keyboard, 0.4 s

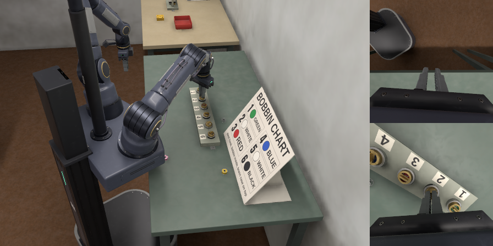R 93 1098 1526, 1 100 0, -72 0 69, 3. L -305 994 1621, 0 100 0, -2 0 100, 15. Base. Camera 1155, 0 65 76, 100 0 0

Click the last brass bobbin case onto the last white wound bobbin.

R> r2 z12
